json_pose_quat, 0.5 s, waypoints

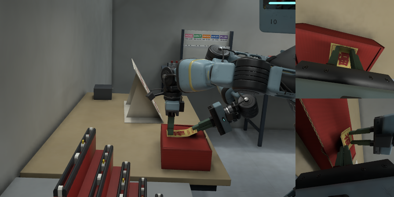R 514 16 98, 89 -2 -46, 46 -1 89, 0. L 609 13 88, 0 0 -100, -2 -100 0, 29. Base. Camera 700 1131 484, 0 -97 -24, -100 -1 4
{"right": {"position": [0.514, 0.016, 0.098], "rotation": [0.372, 0.611, 0.598, 0.361], "gripper": 0.000}, "left": {"position": [0.609, 0.013, 0.088], "rotation": [0.002, 1.000, -0.009, 0.000], "gripper": 0.029}, "base": [0.000, 0.000, 0.000]}

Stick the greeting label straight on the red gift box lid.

{"right": {"position": [0.514, 0.017, 0.100], "rotation": [0.371, 0.611, 0.600, 0.358], "gripper": 0.010}, "left": {"position": [0.610, 0.013, 0.079], "rotation": [0.002, 1.000, -0.010, -0.002]}}
